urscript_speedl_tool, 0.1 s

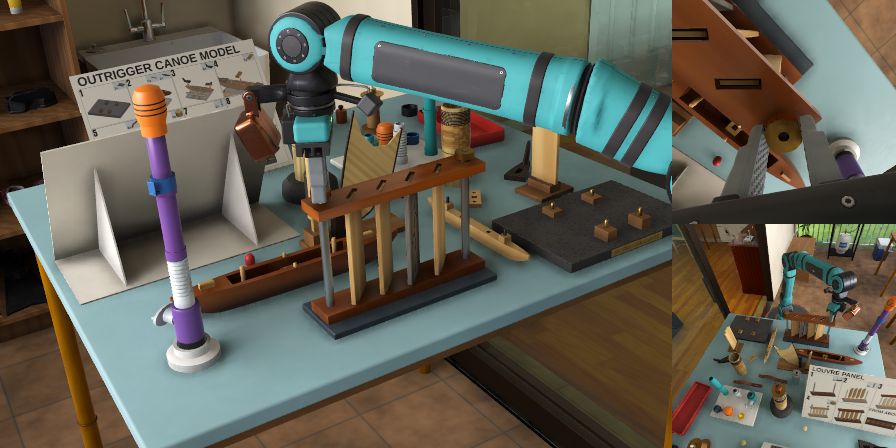R -61 498 1144, -1 100 0, -5 0 -100, 29. Camera 724, -3 44 90, 100 7 0

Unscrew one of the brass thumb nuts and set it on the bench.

speedl(in_tool([0.000, 0.000, 0.000, 0.03, 0.01, -2.05]), a=5)
rq_move(254)
